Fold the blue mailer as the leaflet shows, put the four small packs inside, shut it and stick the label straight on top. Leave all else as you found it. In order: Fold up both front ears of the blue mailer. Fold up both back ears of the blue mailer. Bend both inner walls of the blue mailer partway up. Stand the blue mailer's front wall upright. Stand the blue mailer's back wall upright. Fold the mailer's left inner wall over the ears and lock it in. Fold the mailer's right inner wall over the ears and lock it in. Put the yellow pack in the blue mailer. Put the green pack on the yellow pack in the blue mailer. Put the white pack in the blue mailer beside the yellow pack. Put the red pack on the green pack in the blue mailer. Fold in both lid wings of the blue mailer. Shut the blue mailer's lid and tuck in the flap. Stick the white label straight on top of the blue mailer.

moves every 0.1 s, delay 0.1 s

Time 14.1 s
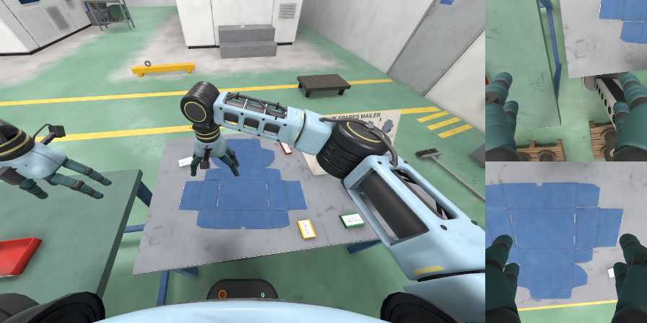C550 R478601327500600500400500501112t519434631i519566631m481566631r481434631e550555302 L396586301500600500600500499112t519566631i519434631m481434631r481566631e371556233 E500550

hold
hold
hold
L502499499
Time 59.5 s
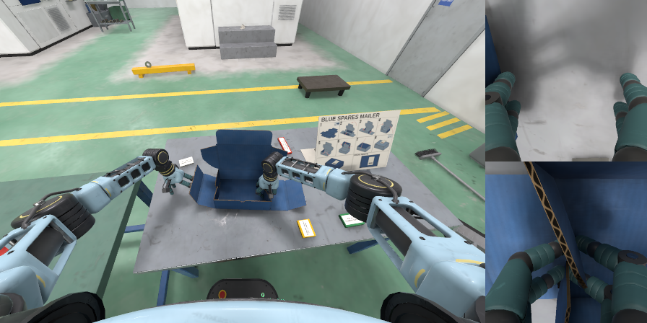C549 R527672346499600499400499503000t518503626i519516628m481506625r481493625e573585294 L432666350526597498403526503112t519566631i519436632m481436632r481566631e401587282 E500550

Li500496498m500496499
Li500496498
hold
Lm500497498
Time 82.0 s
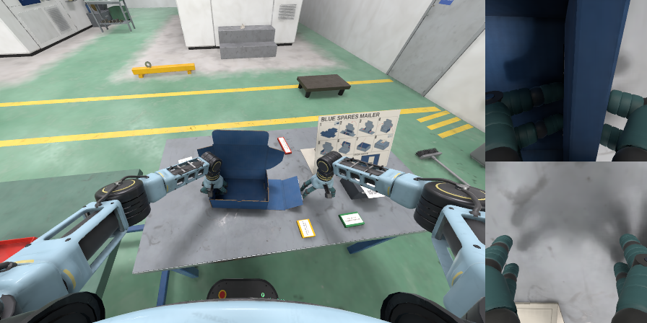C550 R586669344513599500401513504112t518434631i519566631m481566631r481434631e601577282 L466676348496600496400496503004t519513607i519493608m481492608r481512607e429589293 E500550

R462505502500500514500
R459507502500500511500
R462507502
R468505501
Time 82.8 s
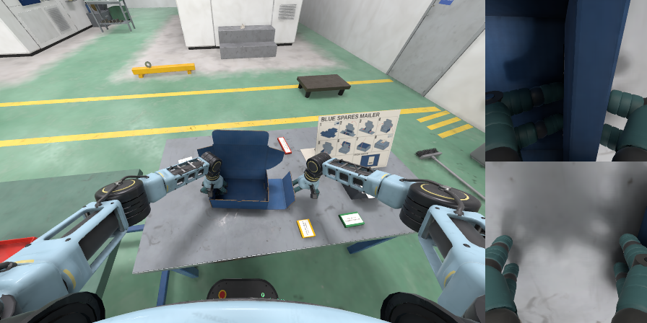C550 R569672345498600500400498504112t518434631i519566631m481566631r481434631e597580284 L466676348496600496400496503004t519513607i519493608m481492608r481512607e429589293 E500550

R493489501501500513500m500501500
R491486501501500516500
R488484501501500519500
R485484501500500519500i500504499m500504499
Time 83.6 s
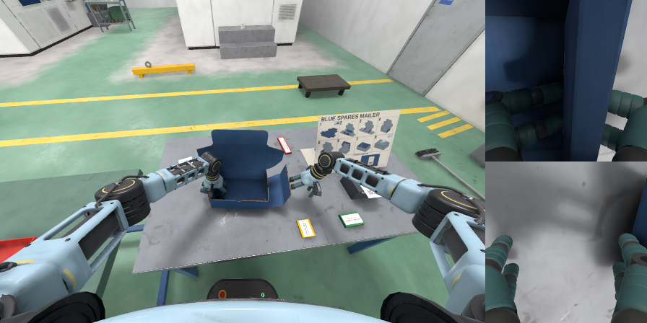C550 R563665345469595501405469504112t518434631i519565632m481565632r481434631e602580279 L466676348496600496400497503004t519513607i519493608m481492608r481512607e429589293 E500550

hold
hold
R490494501501500506500t500513500i500489500m500489500r500513500
R481488501501500512500i500488500m500488500e503498498
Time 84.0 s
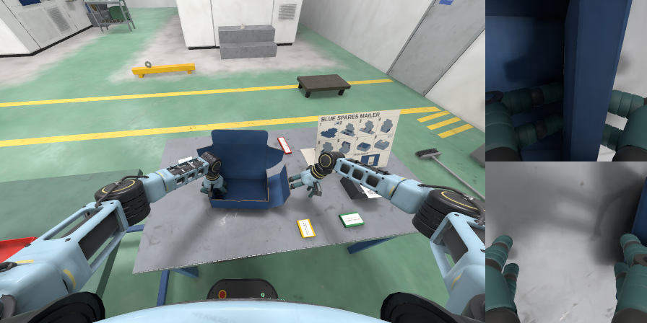C550 R563664345469595501405469504112t518435631i519566631m481566631r481434631e602580279 L466676348497600496400497503004t519513607i519493608m481492608r481512607e429589293 E500550

R473483502501500516500t500512500i500489500m500489500r500512500
R469483502500500518500t500511500i500490499m500491499r500511500
R467483502500500518500t500512494i500490499m500491499r500512497
R464485501500500517500t500512490i500490494m500490494r500512493
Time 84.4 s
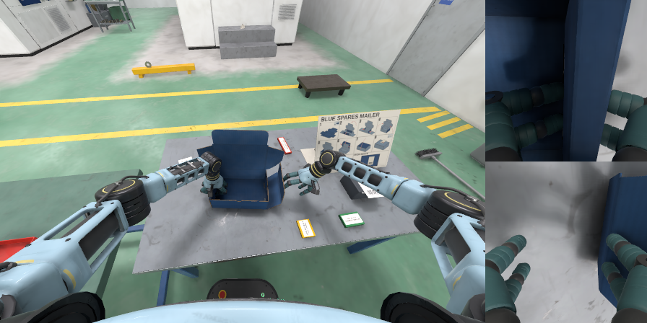C549 R554660345453588502412453504082t518452631i519550632m481550632r481450631e602580278 L466676348496600496400496503004t519513607i519493608m481492608r481512608e429589293 E500550

R460485502501500516500t500517482i500488487m500489487r500513486
R456486502501500514500t500508491i500485483m500485483r500515484
R454491502501500512500t500505494i500493490m500493490r500505492
R454496502500500511500t500503497i500496494m500496494r500505494
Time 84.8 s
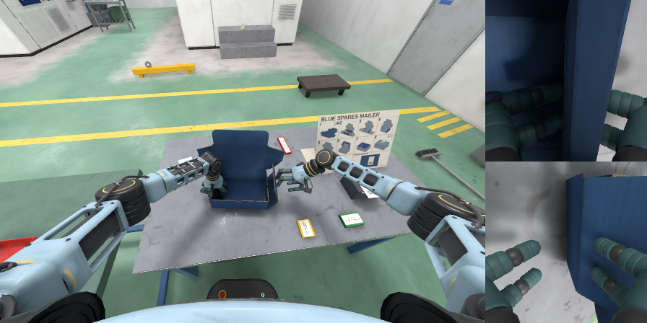C549 R542655346439579503421439503049t519468616i519533619m481533619r481467618e601582278 L466676348496600496400496503004t519513607i519493608m481492608r481512608e429589293 E500550

R457502501500500508500t500503498i500501500m500501500r500502499
R462505501500500506500t500509496i500489497m500489497r500513496
R468507500499500502500t500514493i500480491m500480491r500521490e484506509
R473508499498500499500t500513493i500479490m500480490r500520490e486502510
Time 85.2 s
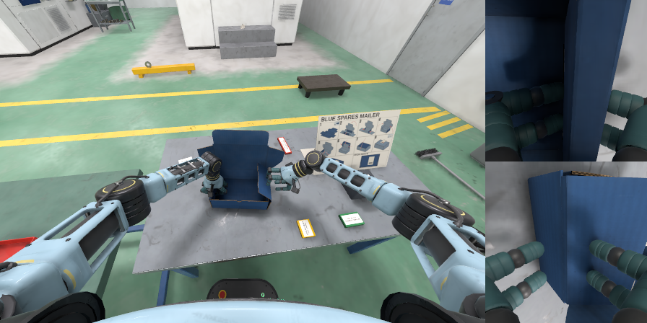C549 R529655346432574503427432503037t519474613i519527615m481527615r481474614e596586280 L466676348496600496400496503004t519513607i519493608m481492608r481512608e429589293 E500550

R479510498497500493500t500494501i500506499m500506499r500494500
R484512498496500487500i500514503m500515503r500486504
R489516498496499481500i500518504m500519504r500482505
R493517499496499476500i500511502m500515503r500491502
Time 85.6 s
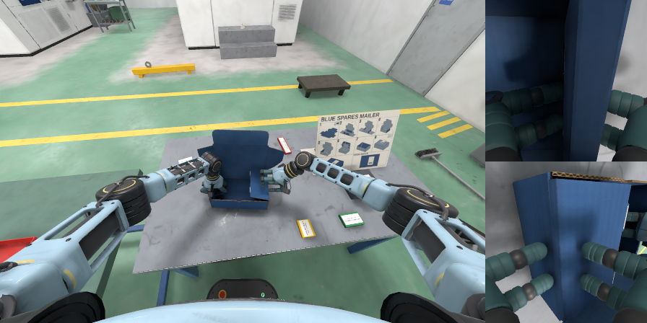C549 R523658346438578500422438505035t519473612i519525612m481525611r481476612e592586284 L466676348496600496400496503004t519513607i519493608m481492608r481512608e429589293 E500550

R496519499496499472500i500503501r500497501
R498519499496498472500i500501500m500509502
R499514499497499479500i500499500
Rm500508501r500501500
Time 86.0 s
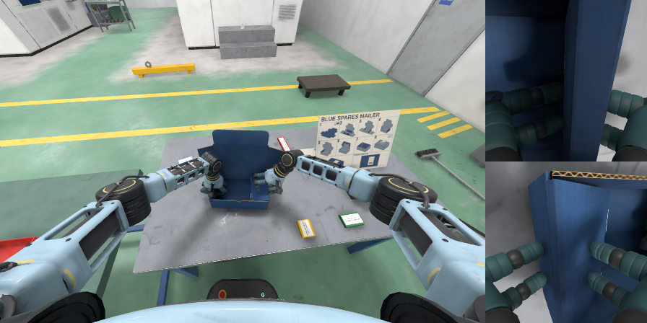C549 R522664345462592495408462506041t519472613i519529613m481530613r481471613e585583290 L466676348496600496400496503004t519513607i519493608m481492608r481512607e429589293 E500550

hold
hold
hold
Rm500506499
R499502501500500498500t500503497i500498497m500504500r500502497
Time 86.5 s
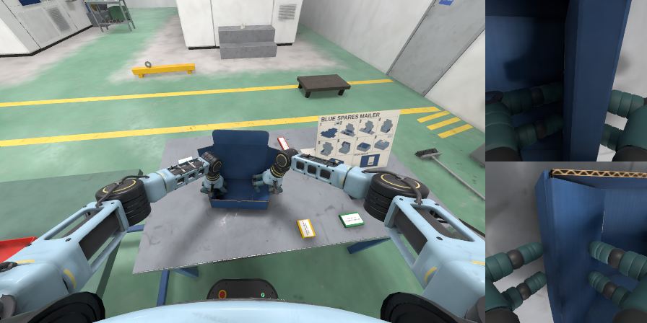C549 R523665345468595495405468507041t519472613i519528613m481531614r481472613e582582292 L466676348496600496400496503004t519513607i519493608m481492608r481512608e429589293 E500550

R503507501500499492500m500501500
R507512501499499484500i500498497m500501500r500502497
R510514501499499479500t500504499i500497498r500503498
R510515500499499476500t500504499i500500501m500501500r500503498
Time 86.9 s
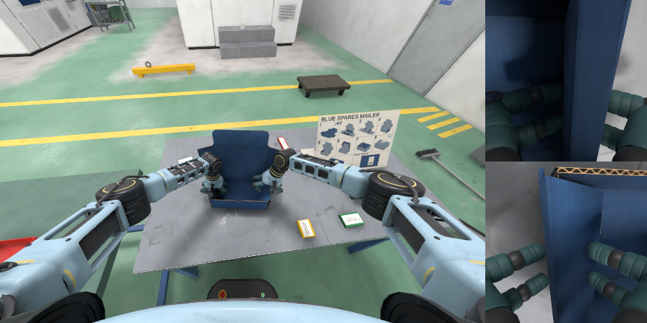C549 R524666345474597494403475506036t519475610i519526611m481530614r481474611e580582293 L466676348496600496400496503004t519513607i519493608m481492608r481512608e429589293 E500550

R508513500499498477500t500504499i500500501r500504499
R506510501500498480500t500505500i500501501r500504500
R504507501500499486500t500505500r500505500
R502506500500500491500t500505500r500505500
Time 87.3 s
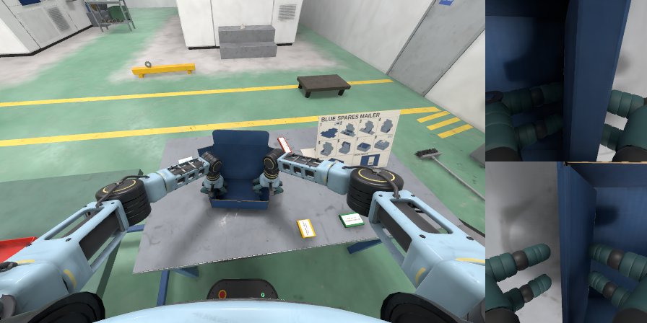C549 R527670345498600493400499505031t519479609i519526611m481530614r481477609e571582296 L466676348496600496400496503004t519513607i519493608m481492608r481512607e430589293 E500550

R501505500500500494500t500505500r500505500
Rt500505500r500505500
R501504500t500505500r500505500
Rt500505500r500505500
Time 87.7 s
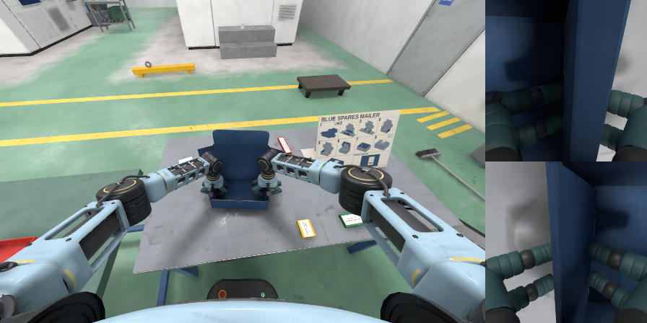C549 R527671345506600493400507504024t519486609i519526610m481530614r481483609e567582297 L466676348496600496400496503004t519513607i519493608m481492608r481512607e430589293 E500550

Rt500505500r500505500
R501503500t500499500r500505500
Rt500499500r500505500
Rr500505500
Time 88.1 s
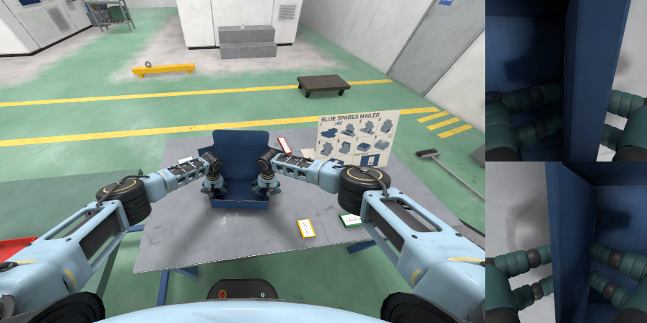C549 R527671345507599493400507504021t519490610i519526610m481530614r481489609e567582297 L466676348496600496400496503004t519513607i519493608m481492608r481512607e430589293 E500550

Rt500507496i500490496m500488496r500508494
Rt500512491i500480488m500477488r500515486
Rt500515487i500474481m500470481r500520479
Rt500512490i500477483m500475483r500518482
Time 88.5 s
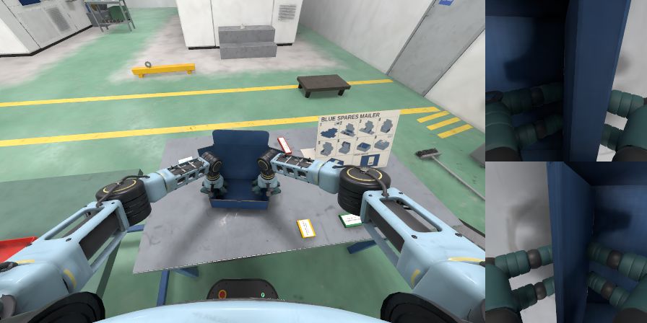C549 R528672345507599493400508504015t519492607i519523609m481526613r481492608e567582297 L466676348496600496400496503004t519513607i519493608m481492608r481512608e429589293 E500550

Rt500508495i500482486m500481487r500513489
Rt500505498m500485489r500510494
Rr500510495
hold
Rt500504499i500486488m500486490r500508496
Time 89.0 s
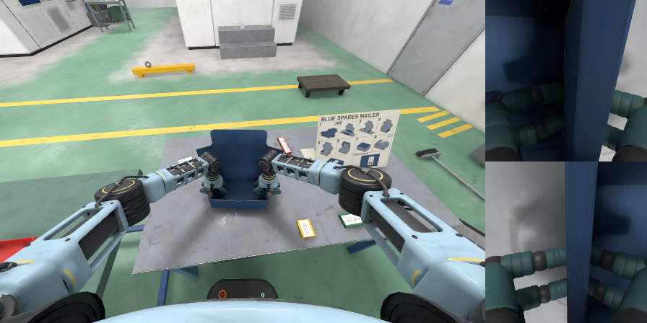C550 R528672345507599493400507505003t519497603i519517607m481517611r481498603e567582296 L466676348497600496400497503004t519513607i519493608m481492608r481512608e429589293 E500550

R495501500500499498500t500502501i500488490m500489492r500506498
R495502500500498497500t500501501i500489491m500491493r500504499
R495503500500497496500t500501501i500490492m500492494r500503500
R495504500500497496500t500501501i500492493m500494495
Ri500493494m500495496
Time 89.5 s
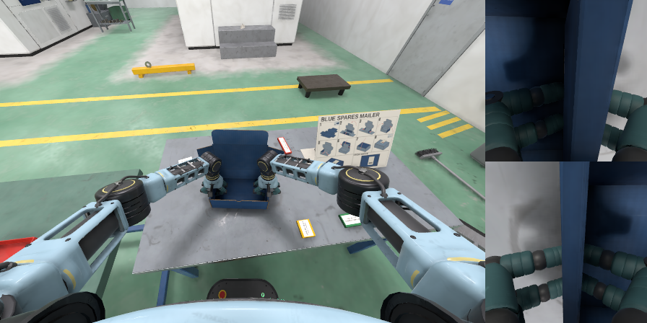C550 R528673345509599493401510503004t519496605i519517607m481517610r481496605e565582296 L466676348496600496400496503004t519513607i519493608m481492608r481512608e429589293 E500550

R495503500499499498500t500501500m500496497
Rt500501500r500504499
Ri500494495m500497498
hold
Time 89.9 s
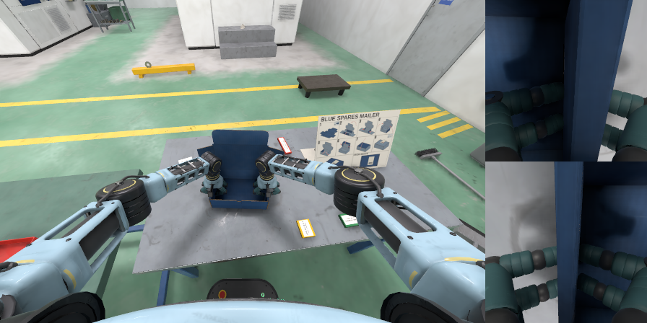C549 R528673345512599493401512502005t519495605i519516607m481517610r481495605e563583297 L466676348496600496400496503004t519513607i519493608m481492608r481512608e429589294 E500550

Rr500504499
Rt500502499i500493494m500496497r500505498
R497504499500500498500t500503498i500492493m500494496r500507497
R499506499500501497500
R499509499i500492494
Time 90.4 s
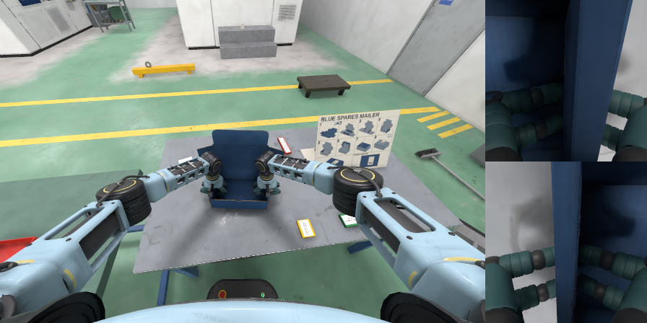C549 R528673345513599493401513503004t519495605i519516606m481516609r481495605e563583297 L466676348496600496400496503004t519513607i519493608m481492608r481512608e429589294 E500550

R499512499
R499514499
R500515499t500504498i500493497m500494498r500508494
Ri500494498
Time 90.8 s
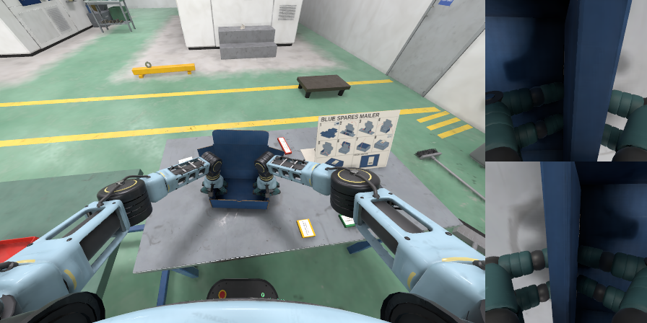C549 R529674345514599494401514504003t519495604i519515604m481516607r481496605e562583297 L466676349496600496400496503004t519513607i519493608m481492608r481512608e430589294 E500550

hold
L497509497
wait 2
R500513499t500503499i500496500m500496500r500507496
Rt500502500i500497501m500498502r500505498
R500514499i500499502m500500503r500504499
Rt500501501m500501503r500503499
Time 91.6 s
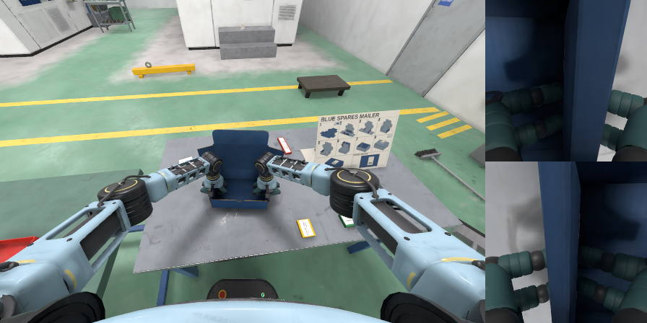C549 R529675346514599494401514504003t519495604i519515603m481516606r481495603e562584297 L466676349496600495400496503004t519513607i519493608m481492608r481512608e430589294 E500550

Ri500500503r500503500
Rm500500501
R500511499498499500500t500501500m500500501r500502500
hold
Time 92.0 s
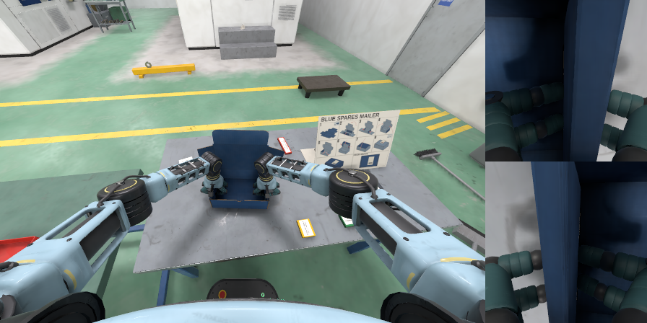C549 R529675346514599494401515504005t519495605i519516605m481517609r481495604e562584297 L466676349496600496400496503004t519513607i519493608m481492608r481512608e430589294 E500550

Rm500500501
Ri500499500
Rr500502500
hold
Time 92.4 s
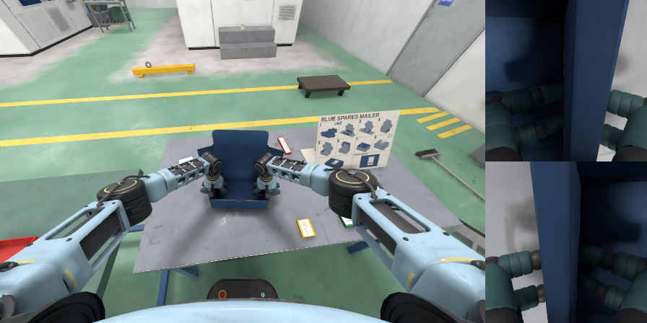C549 R529675346514599494401514503006t519495605i519517606m481518610r481495604e561584297 L466676349496600496400496503004t519513607i519493608m481493608r481512608e430589294 E500550

hold
hold
R501510498
hold
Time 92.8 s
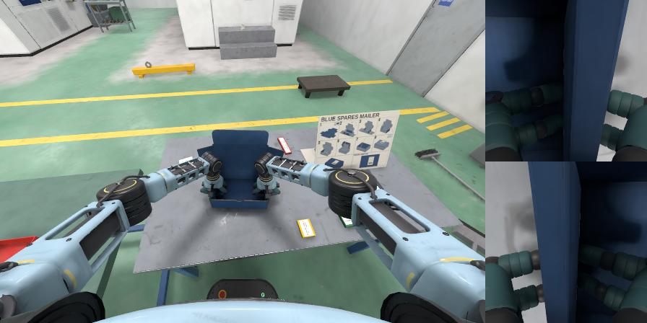C549 R529675346514599494401515503006t519495605i519517606m481518610r481495604e561584297 L466676349496600496400496503004t519513607i519493608m481493608r481512608e430589294 E500550

hold
hold
hold
hold
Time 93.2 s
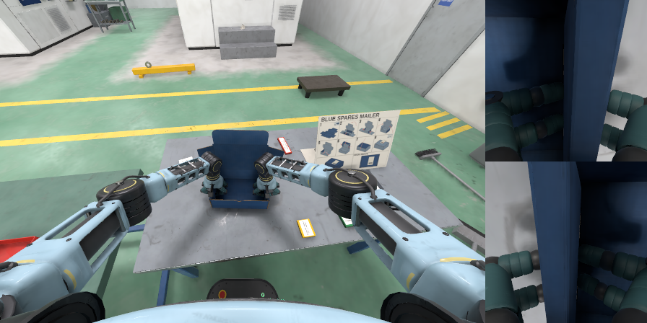C549 R529675346515599494401515503006t519495605i519517606m481518610r481495605e561584297 L466676349496600496400496503004t519513607i519493608m481493608r481512608e430589294 E500550

hold
hold
hold
hold
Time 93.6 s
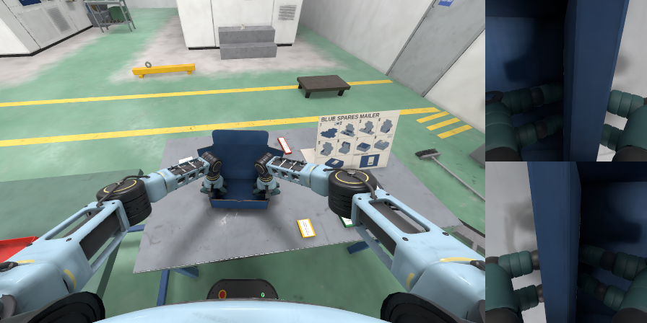C549 R529676346515599494401515503006t519495605i519517606m481518610r481495605e561584297 L466676349496600496400496503004t519513607i519493608m481493608r481512608e430589294 E500550

hold
hold
hold
Rt500504498i500494497m500494496r500507496
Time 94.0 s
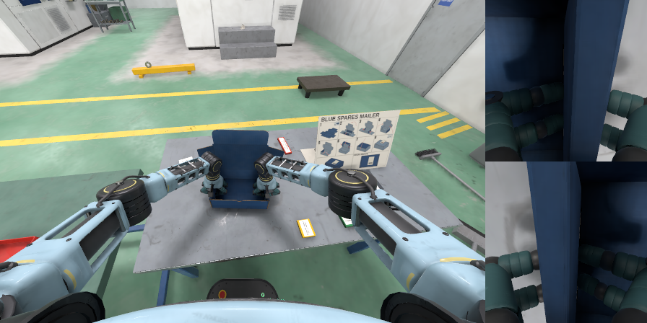C549 R529676346515599494401515503006t519495605i519517606m481518610r481495605e561584297 L466676349496600496400496503004t519513607i519493608m481493608r481512608e430589294 E500550

R501510498t500507494i500487492m500486491r500512490
R501511498t500507494m500486491r500512490
Ri500488492
R501512498
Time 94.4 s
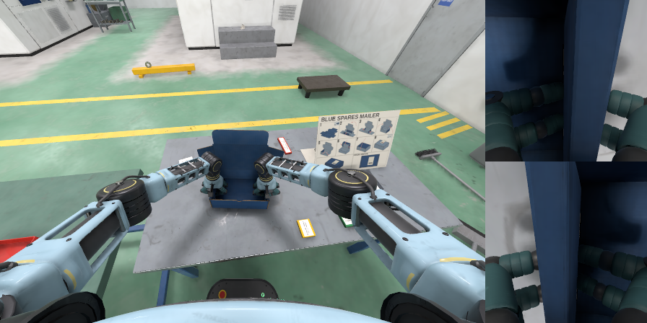C549 R529676346515599495401515503004t519496605i519515606m481516609r481496604e561584297 L466676349496600496400496503004t519513607i519493608m481493608r481512608e430589294 E500550

hold
hold
hold
Rt500505496i500491494m500491494r500509493
Rt500502499i500497498m500497498r500503498
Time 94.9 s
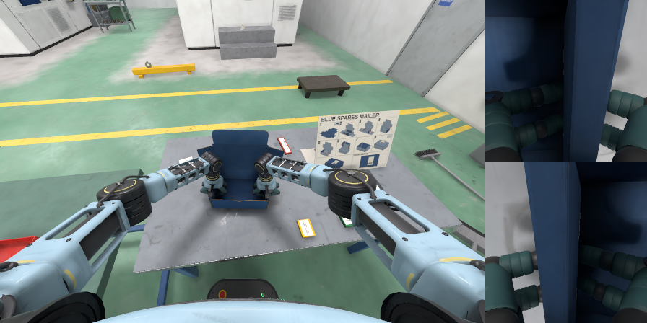C549 R529676346514599495401515503004t519496605i519515605m481516609r481496604e561584297 L466676349496600496400496503004t519513607i519493608m481493608r481512608e430589294 E500550

R502512498t500499500i500501500m500501500r500499500
Rt500497500i500503500m500503500r500497500
Rt500496500i500504500m500504500r500496500
Ri500503500
